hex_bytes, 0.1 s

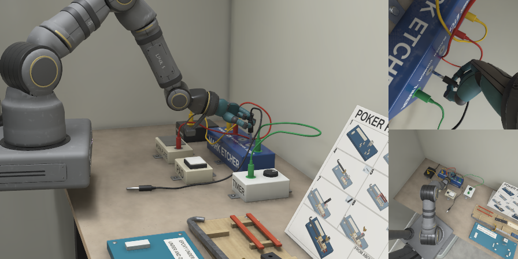R 159 444 1611, 83 38 -41, 44 -1 90, 4, tips 15 27 90, 15 48 91, 6 38 52. Base. Camera 558, 0 27 96, 100 -1 0

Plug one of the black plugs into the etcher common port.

825805811800800800FFF800800800800800800800800800800800800
